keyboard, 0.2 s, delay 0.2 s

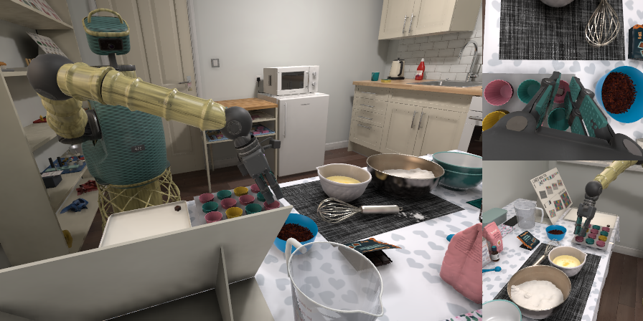R 75 353 632, 42 91 1, 3 0 -100, 19. Base. Camera 424, -2 37 93, 100 5 0

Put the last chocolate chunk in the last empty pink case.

> a46 r1 w4 e5 z7
